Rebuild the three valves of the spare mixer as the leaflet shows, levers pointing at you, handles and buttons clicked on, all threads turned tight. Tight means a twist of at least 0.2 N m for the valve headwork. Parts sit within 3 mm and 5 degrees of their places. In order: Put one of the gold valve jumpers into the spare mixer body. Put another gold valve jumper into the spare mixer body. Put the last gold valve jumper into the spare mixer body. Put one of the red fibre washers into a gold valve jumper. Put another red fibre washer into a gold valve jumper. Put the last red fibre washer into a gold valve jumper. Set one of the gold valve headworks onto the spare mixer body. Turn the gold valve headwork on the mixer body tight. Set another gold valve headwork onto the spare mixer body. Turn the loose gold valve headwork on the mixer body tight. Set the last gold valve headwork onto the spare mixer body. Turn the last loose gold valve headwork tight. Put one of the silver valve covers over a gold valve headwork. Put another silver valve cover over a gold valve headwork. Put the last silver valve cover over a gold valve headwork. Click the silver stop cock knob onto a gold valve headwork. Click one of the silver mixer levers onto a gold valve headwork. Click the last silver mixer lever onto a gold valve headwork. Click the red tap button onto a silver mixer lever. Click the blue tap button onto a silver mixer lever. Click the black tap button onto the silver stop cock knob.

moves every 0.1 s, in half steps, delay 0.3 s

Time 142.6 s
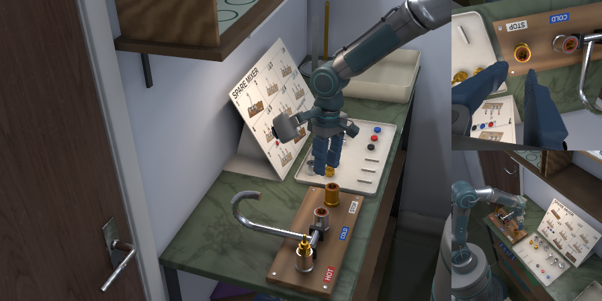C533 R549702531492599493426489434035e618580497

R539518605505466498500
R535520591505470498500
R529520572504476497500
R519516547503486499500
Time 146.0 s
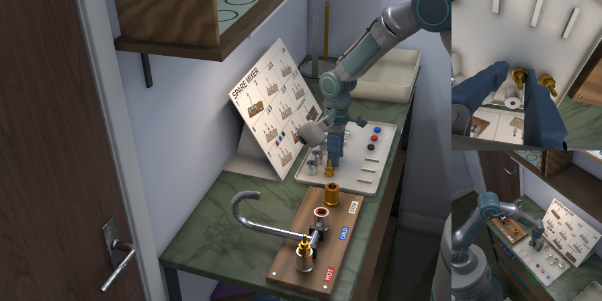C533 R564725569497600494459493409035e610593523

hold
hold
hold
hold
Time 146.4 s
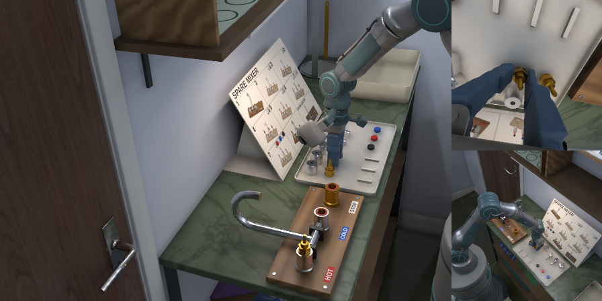C533 R564725569497600494459493409024e610593523

hold
R501488498
R502474496500498500500
R501448494500492500500
R499426484500480500500
R495414462500454500500
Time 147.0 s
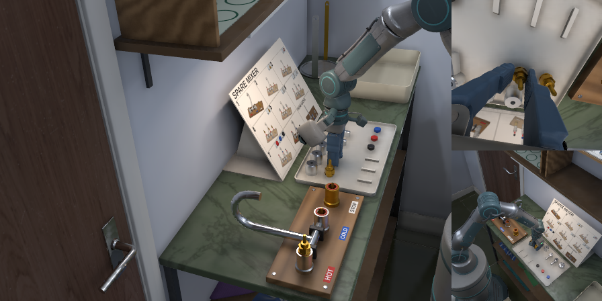C533 R564724569497600494459493409024e610593523

R488420438500424500500
R486444421500404500500
R485468414498394499500
R486484412498390499500
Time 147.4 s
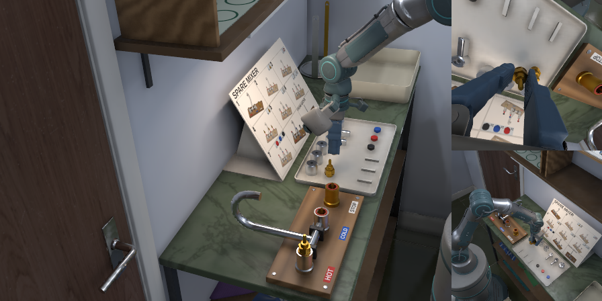C533 R563710564498600494480493402024e615588516

R486488412498390499500
R486488412498390499500
R486488412498390499500
R486488412498390499500
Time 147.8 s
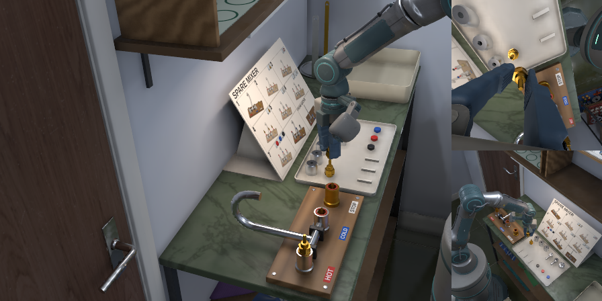C533 R560704548503600495551494414024e617583505

R485488414500392500500
R485488414500392500500
R485488414498390499500
R485488414498390499500
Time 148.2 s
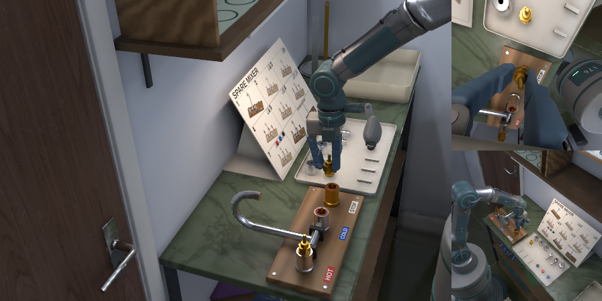C533 R557702530507600499596493474024e618580496

R484488416497394501500
R487492424499406502500
R489496437499420502500
R493500456500444500500
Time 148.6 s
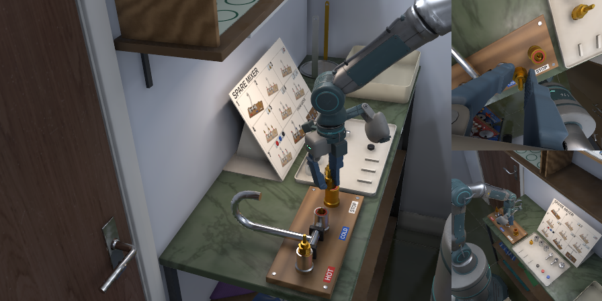C533 R553700513507600504587492548024e620578488

R497504474498466499500
R501504489
R502500496499496502500
hold
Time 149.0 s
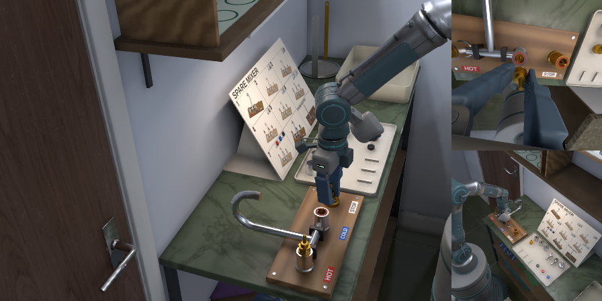C533 R551700502504600507554492584024e621577483

hold
hold
hold
hold
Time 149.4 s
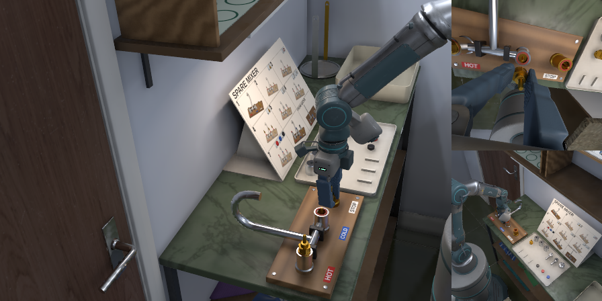C533 R550701501503600506550493586024e621577483

R504498500
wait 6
R496500504501500498500
R489502508
R483504512504500497500
R483502512505500498500
R488504510
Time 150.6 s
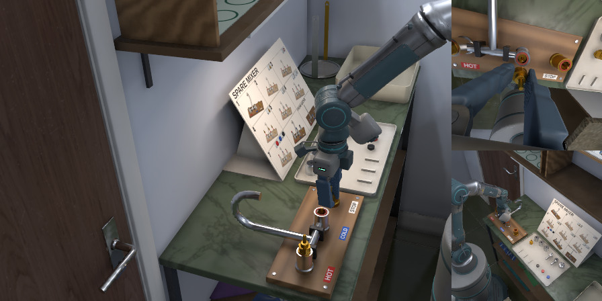C533 R550701501504600507550492586024e621578483

R493504505503500499500
R498506504
R500510500
R503518499
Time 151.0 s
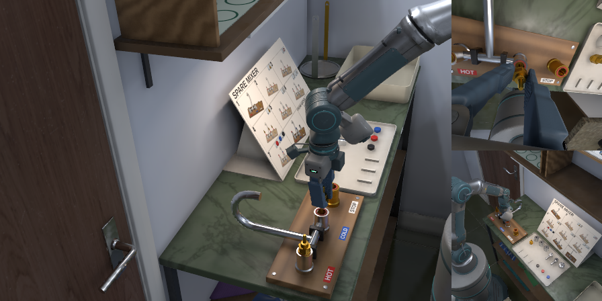C533 R546703504506599509550489586024e616579484

R503520499
R503518499
R503514499
R503508499
